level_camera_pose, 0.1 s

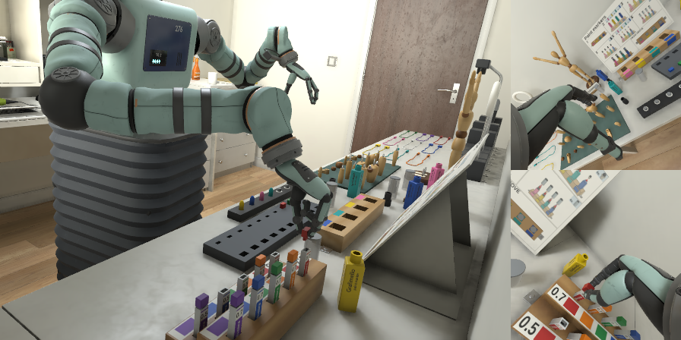R 109 263 559, 0 100 1, 83 0 -55, 0, tips 13 30 104, 14 47 105, 6 37 53. L 151 129 1238, 0 100 0, -91 0 40, 81, tips 13 10 103, 18 -89 104, 3 -90 105. Base. Camera 396, 3 29 96, 100 -10 0
R527566390500600501583500445000t500500500i500500500m500500500 L538532560500600500409500540081t500500500i500500500m500500500 B500500500

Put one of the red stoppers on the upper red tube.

R527566386501600501583500445000t501510496i502490496
